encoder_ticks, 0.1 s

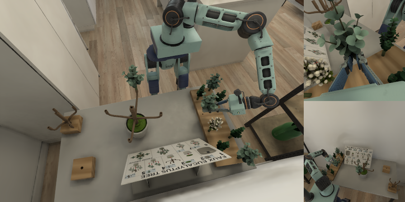R joints -59 86 -50 69 14 87 129, 448 97 119, -30 -80 -51, -94 35 0, 11. Torso joints 410. Base. Camera 756 -263 843, -51 8 -86, 21 98 -3
1373,3021,1476,2833,2211,3034,3513,11,410,0,0,2048

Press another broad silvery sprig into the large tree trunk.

1387,2970,1452,2882,2188,3040,3480,0,410,0,0,2048
